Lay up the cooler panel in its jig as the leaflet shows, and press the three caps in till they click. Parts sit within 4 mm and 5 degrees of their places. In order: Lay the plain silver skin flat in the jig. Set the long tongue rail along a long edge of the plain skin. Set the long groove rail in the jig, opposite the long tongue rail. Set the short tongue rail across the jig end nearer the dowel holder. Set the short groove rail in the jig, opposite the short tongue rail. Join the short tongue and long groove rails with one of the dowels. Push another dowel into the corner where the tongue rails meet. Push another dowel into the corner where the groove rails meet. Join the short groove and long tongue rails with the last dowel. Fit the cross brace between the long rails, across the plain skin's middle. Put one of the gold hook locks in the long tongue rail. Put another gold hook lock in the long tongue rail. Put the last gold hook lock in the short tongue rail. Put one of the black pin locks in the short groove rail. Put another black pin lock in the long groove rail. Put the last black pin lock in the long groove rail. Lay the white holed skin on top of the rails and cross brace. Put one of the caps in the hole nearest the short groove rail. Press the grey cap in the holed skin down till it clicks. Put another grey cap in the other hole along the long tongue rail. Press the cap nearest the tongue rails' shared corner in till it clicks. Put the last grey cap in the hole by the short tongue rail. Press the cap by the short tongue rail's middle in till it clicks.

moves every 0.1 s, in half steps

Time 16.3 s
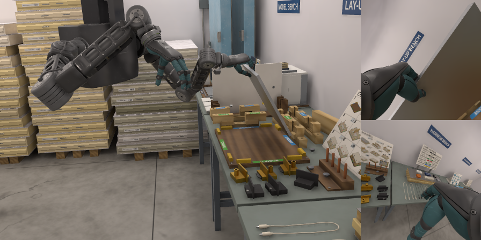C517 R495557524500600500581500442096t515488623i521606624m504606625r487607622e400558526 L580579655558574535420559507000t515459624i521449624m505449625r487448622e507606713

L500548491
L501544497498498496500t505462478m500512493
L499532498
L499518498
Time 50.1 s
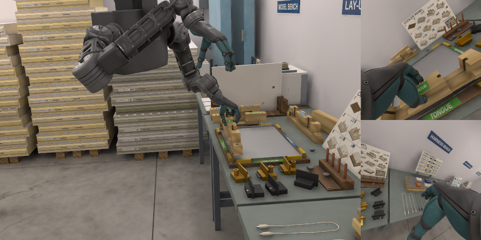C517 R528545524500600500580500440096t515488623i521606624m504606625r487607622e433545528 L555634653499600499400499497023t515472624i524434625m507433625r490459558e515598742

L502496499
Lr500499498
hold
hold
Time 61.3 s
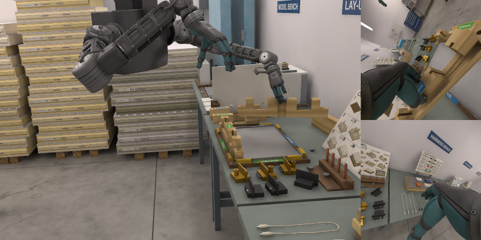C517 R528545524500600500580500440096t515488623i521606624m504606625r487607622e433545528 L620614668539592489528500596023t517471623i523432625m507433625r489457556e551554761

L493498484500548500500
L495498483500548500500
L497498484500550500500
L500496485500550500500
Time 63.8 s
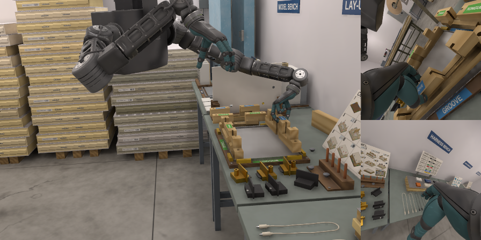C517 R528545524500600500580500440096t515488623i521606624m504606625r487607622e433545528 L618635656502591460600500503023t516471623i523432625m505433625r489457556e567569712

hold
hold
L503496501
hold
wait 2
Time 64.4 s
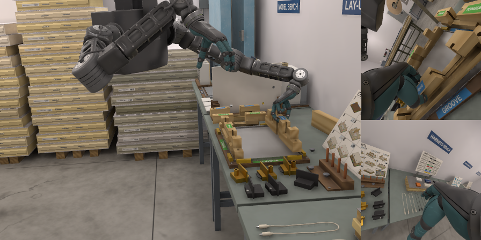C517 R528545524500600500580500440096t515488623i521606624m504606625r487607622e433545528 L618635656502591460600500503023t516471623i523432625m505433625r489456556e567569712

L503508501496502502500
L504516505494502501500
L502516505496502500500
L502512505
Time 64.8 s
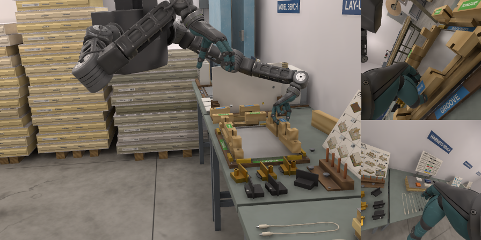C517 R528545524500600500580500440096t515488623i521606624m504606625r487607622e433545528 L618638657501590457600500502023t516471623i523432625m505433625r489456556e567569710

L503508503504500498500
L505506498506500499500
L507502497
L507498497
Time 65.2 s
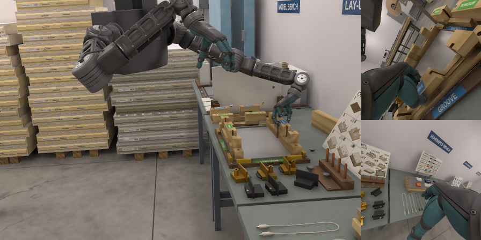C517 R528545524500600500580500440096t515488623i521606624m504606625r487607622e433545528 L619639656501591459600500502023t516471623i523432625m505433625r489456556e568568706

L504500500
L501502502
L500504500
L500506500t501472489i499514496m500516493
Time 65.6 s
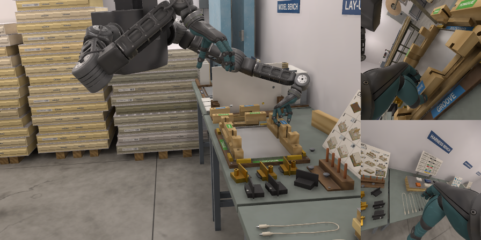C517 R528545524500600500580500440096t515488623i521606624m504606625r487607622e433545528 L620640656501591459600500502023t516471623i523432625m506433625r489456556e568568705

Lt500490497i500505499m500506498
Lt500501500i500499500m500499500
Lt500503500i500497500m499497500
Lt500504500i500495500m500495500
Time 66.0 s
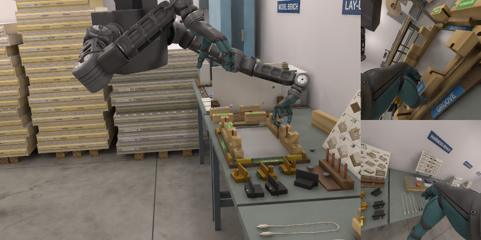C517 R528545524500600500580500440096t515488623i521606624m504606625r487607622e433545528 L620641656501591459600500502028t516473624i524430625m506430625r489456556e568568705

Lt499512500i500489500m500490500r500502504
Lt499510501i500492500m501492500r501503506
Li500497500m501496500r501503507
Lr500501505
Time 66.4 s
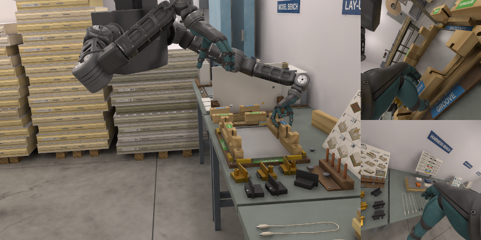C517 R528545524500600500580500440096t515488623i521606624m504606625r487607622e433545528 L620641656501591459600500502047t515484624i524421625m506422625r490460562e568568705

Lm500501500r500500504
Lt500499500
hold
hold
L500482500
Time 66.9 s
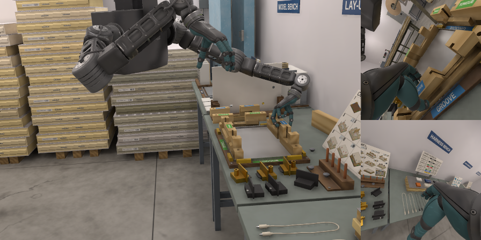C517 R528545524500600500580500440096t515488623i521606624m504606625r487607622e433545528 L620641656501591459600500502046t515484624i524422625m506422625r490460566e568568705

L499464503500498500500t500504500i500496500m500496500
L490448517503490501500
L477442532504478505500e485506600
L460460557508462509500e471506627
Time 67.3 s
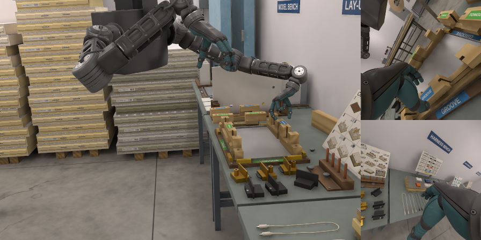C517 R528545524500600500580500440096t515488623i521606624m504606625r487607622e433545528 L617630660503592461599501510053t515487624i524419625m506419625r490460566e566569719

L447482574510450513500e453500641
L440494581510444513500
L440498581510442513500
L443498580508444514500e449430623
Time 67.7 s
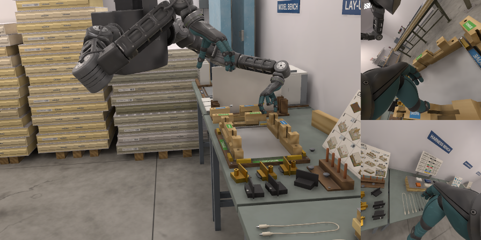C517 R528545524500600500580500440096t515488623i521606624m504606625r487607622e433546528 L605628677509596472587506549054t515487624i524419625m506419625r490460566e555565749

L444498577508446514500e467382609
L448498575509450511500e487348580
L450498570509452511500
Re500500500 L448500566507452512500e510326509
